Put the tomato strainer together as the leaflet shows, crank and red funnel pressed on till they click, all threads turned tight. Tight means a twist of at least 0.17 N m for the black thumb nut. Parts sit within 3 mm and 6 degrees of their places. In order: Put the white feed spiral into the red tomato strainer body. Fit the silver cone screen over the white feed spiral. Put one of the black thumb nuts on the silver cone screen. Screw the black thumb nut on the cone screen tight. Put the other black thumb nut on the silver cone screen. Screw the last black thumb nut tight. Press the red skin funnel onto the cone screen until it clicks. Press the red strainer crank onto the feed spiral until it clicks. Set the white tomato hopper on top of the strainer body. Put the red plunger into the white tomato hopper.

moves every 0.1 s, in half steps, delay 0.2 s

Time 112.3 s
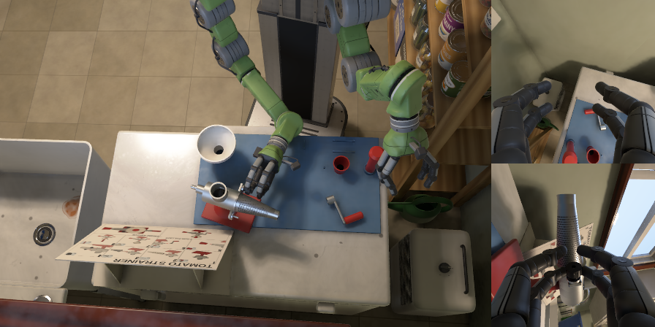C569 R473825349459483410505402516005t518488643i518509643m482518647r482484646e454821466 L567773336514577437402500479062t519539646i518461646m482461646r482539646e549787420

Rt500510495i500486492m500466481r500532483
Rt500503498i500495498m500475488r500523490
Rt500496501i500504502m500484493r500514495
Rt500490504i500513506m500494498r500504500
Rt500490504i500514506m500495499r500503500
Rt500500501i500502501m500486495r500512496
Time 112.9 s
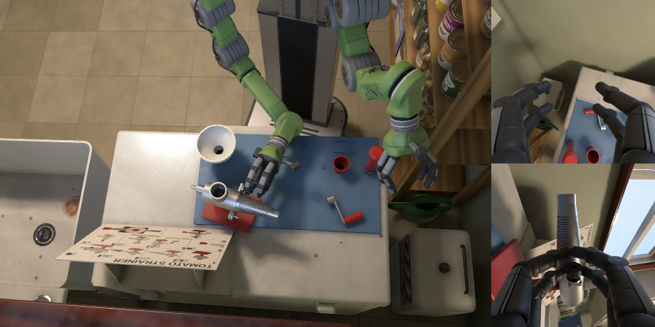C569 R473825349459483410506402516000t518490642i518505641m482518647r482484645e454821466 L567773336514577437402500479062t519539646i518461646m482461646r482539646e549787420

Rt500510496i500488494m500478491r500520492
Rt500506497i500491496m500484493r500514494
Rt500494502i500507502m500496498r500502499
Rt500485505i500519506m500505500r500493501
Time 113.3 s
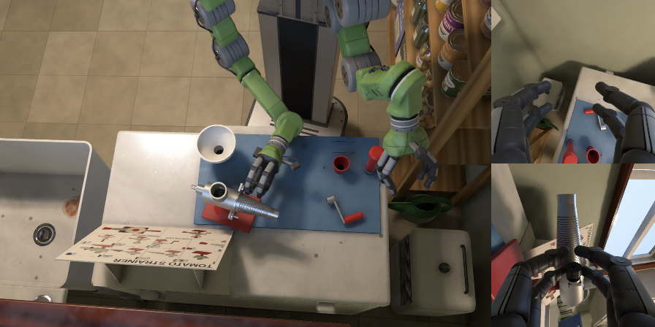C569 R473825349459483410506402517000t518490642i518507641m482518647r482484646e454821466 L567773336514577437402500479062t519539646i518461646m482461646r482539646e549787420

Rt500487504m500506500r500492501
Rm500506500r500492501
Rt500498500m500503500r500497500
hold
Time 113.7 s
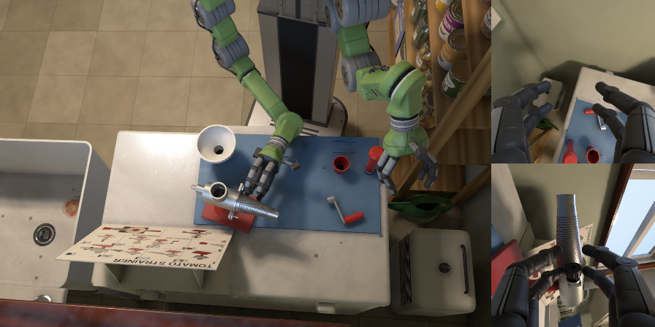C569 R473824349459483410506402517029t518477647i518522646m482522647r482478646e454821466 L567773336514577437402500479062t519539646i518461646m482461646r482539646e549787420

Rt500501500i500499500m500499500r500501500
R500500503504500499500i500499500
R500500503513500497500
R498498501528502490500
R498494501541502484500
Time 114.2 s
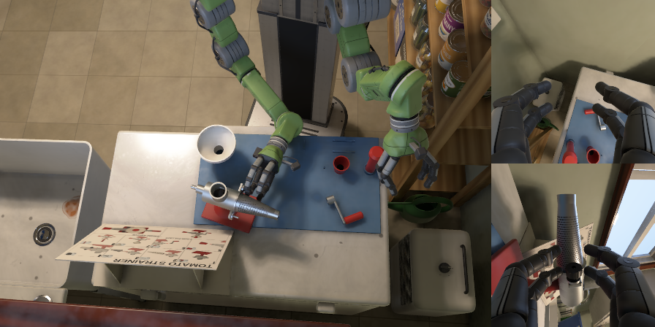C569 R473824349459484410505401516031t518476647i518523647m482524647r482476646e454821466 L567773336514577437402500479062t519539646i518461646m482461646r482539646e549787420

R498492501550500481500
R500494500554500480500
R499494498556500479500
R500494497556500479500
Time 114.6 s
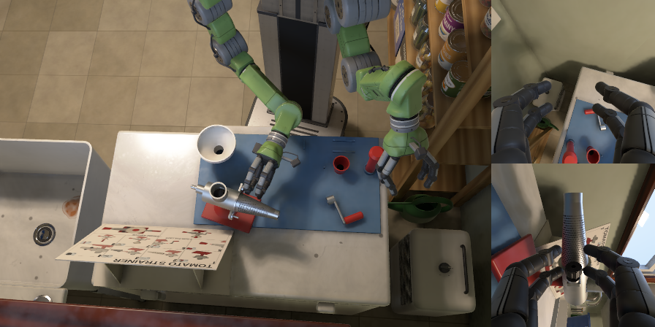C569 R473824349458512410496401489030t518477647i518523647m482523647r482477646e453819467 L567773336514577437402500479062t519539646i518461646m482461646r482539646e549787420

R502496499548500483500
R502498499537500487500
R500500500519500492500
R500500500507500496500
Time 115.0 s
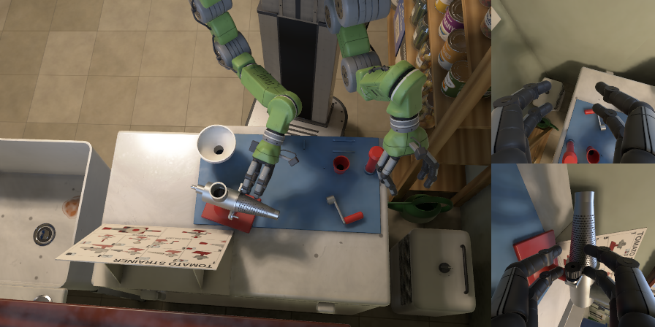C569 R473824349462549421483413454030t518477647i518523647m482523647r482477646e457815460 L567773336514577437402500479062t519539646i518461646m482461646r482539646e549787420

hold
hold
Rt500503500i500497500m500498500r500502500
Rt500505500i500495500m500495500r500504500
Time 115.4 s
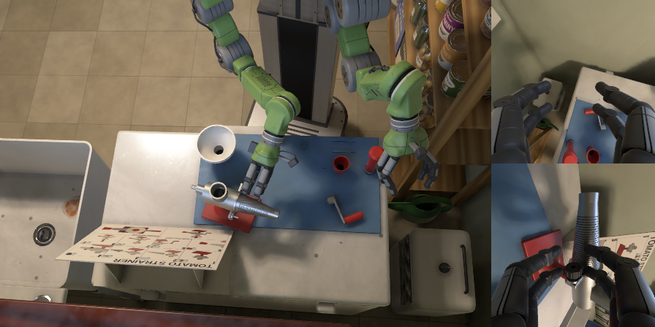C569 R473824349464557426481418446030t518477647i518523647m482523646r482477646e458814457 L567773336514577437402500479062t519539646i518461646m482461646r482539646e549787420

Rt500505500i500495500r500504500
Rt500505500i500495500m500495500r500504500
Rt500505500i500495500m500495500r500504500
R500502500m500501500r500504500
Rt500502499i500497499m500496499r500503499
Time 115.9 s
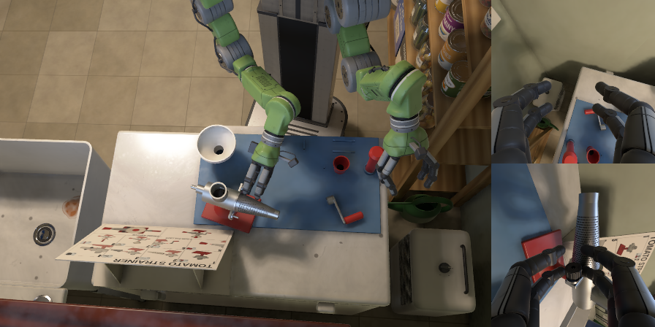C569 R473824349464557426481418446019t518482647i518518647m482519647r482481646e458814457 L567773336514577437402500479062t519539646i518461646m482461646r482539646e549787420

Rt500507497i500489495m500487495r500512495
Rt500512494i500481491m500478491r500520491
Rt500513494i500480490m500475489r500523490
Rt500508496i500488494m500477489
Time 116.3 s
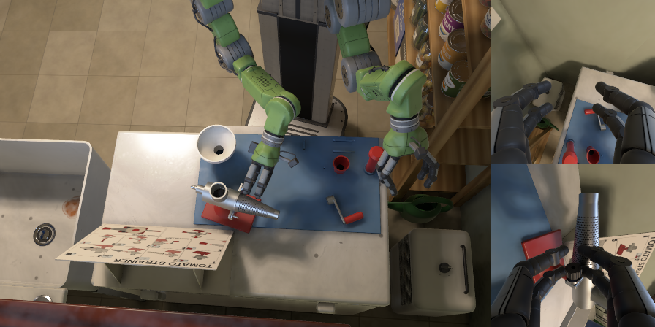C569 R473824349464557426481418446008t518488645i518512645m482518647r482482646e458814457 L567773336514577437402500479062t519539646i518461646m482461646r482539646e549787420

Rt500501499i500498499m500486494r500513495
Rt500494502i500508503m500496499r500503499
Rt500494502i500508503
hold
R500502503497500500500t500505499i500494498m500486495r500513496
